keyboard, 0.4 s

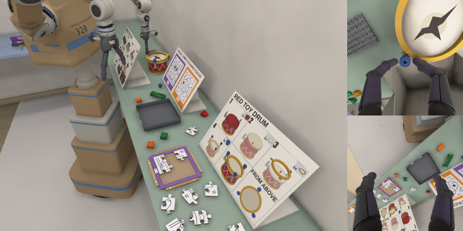R -255 426 846, 0 100 0, 36 0 93, 126, tips 0 -74 146, 0 74 147. L -207 648 1569, 0 100 0, 11 0 -99, 33, tips 0 25 146, 0 -24 147. Base. Camera 765, -1 63 78, 100 2 0

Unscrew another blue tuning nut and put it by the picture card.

L> f1 e19
